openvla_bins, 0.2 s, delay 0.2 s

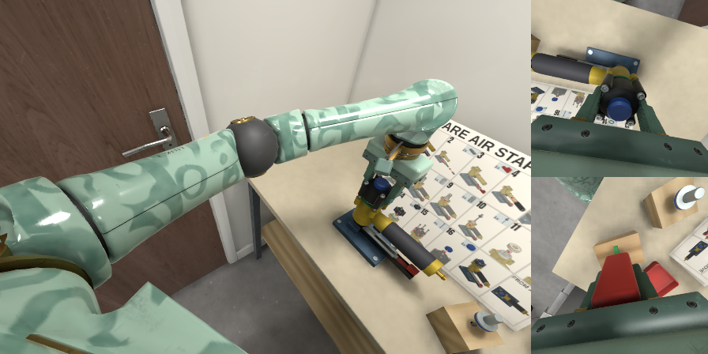R 457 313 268, -1 69 72, 12 -72 69, 42. L 257 31 515, 0 69 73, -53 -61 58, 52. Base. Camera 571, 0 -68 -73

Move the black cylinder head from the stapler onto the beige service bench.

128 128 128 128 128 128 153 128 128 128 128 128 128 97 128 128 128
